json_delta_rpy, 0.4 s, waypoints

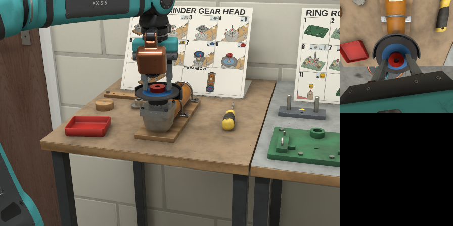R 370 -255 140, 0 0 -100, -4 -100 0, 50. Camera -780 -347 532, 92 5 -38, 4 -100 -3

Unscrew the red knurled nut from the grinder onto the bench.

{"arm": {"position": {"x": 0.3, "y": -0.1, "z": -0.9}, "rotation": {"roll": 0.1, "pitch": 0.1, "yaw": 0.0}, "grip": 0.28}}
